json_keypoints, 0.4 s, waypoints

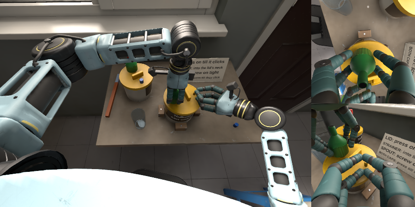R 452 -83 150, 46 81 -37, 87 -50 0, 0, tips 19 -8 130, 19 5 130, -19 8 131, -19 -5 131. L 426 12 158, 0 1 -100, 99 13 0, 41, tips 19 28 131, 19 -29 131, -19 -29 131, -19 29 131. Base. Camera 118 15 581, 51 11 -85, 21 -98 0
{"right": {"points": [397.1, -179.7, 194.2, 443.8, -77.8, 150.3, 461.2, -87.7, 150.3], "thumb": [18.5, -8.0, 130.2], "index": [18.6, 5.0, 130.2], "middle": [-18.6, 7.7, 131.3], "ring": [-18.6, -5.4, 131.4]}, "left": {"points": [426.7, 11.8, 277.7, 456.6, 16.5, 157.6, 396.3, 8.5, 157.7], "thumb": [18.7, 28.0, 131.0], "index": [18.6, -29.0, 131.1], "middle": [-18.6, -28.7, 131.0], "ring": [-18.6, 29.4, 130.8]}, "base": [0.0, 0.0, 0.000]}

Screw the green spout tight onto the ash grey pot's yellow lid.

{"right": {"points": [397.8, -180.1, 191.5, 444.4, -78.5, 146.7, 461.8, -88.4, 146.7], "thumb": [18.5, -6.8, 129.3], "index": [18.6, 2.0, 128.8], "middle": [-18.6, 2.6, 129.4], "ring": [-18.6, 1.6, 128.7]}, "left": {"points": [427.5, 12.5, 277.2, 446.4, 14.4, 157.2, 408.2, 9.9, 157.2], "thumb": [18.7, 22.9, 131.0], "index": [18.6, -21.1, 131.1], "middle": [-18.6, -27.7, 131.1], "ring": [-18.6, 21.5, 130.9]}, "base": [0.1, -0.2, 0.000]}
